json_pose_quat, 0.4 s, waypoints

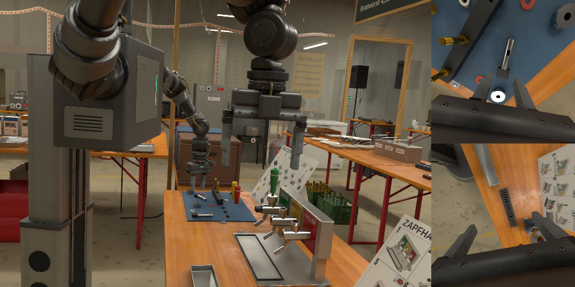R 436 -360 1170, 0 0 -100, 99 17 0, 110. L 199 676 822, 0 0 -100, -77 -64 0, 41. Base. Camera 409 -989 1287, -8 99 -15, 99 9 7
{"right": {"position": [0.436, -0.360, 1.170], "rotation": [0.001, -0.644, -0.765, -0.001], "gripper": 0.110}, "left": {"position": [0.199, 0.676, 0.822], "rotation": [0.002, 0.905, -0.425, 0.001], "gripper": 0.041}, "base": [0.000, 0.000, 0.000]}

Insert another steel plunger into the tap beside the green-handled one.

{"right": {"position": [0.437, -0.360, 1.170]}, "left": {"position": [0.200, 0.675, 0.792], "rotation": [0.001, 0.905, -0.425, 0.001]}}
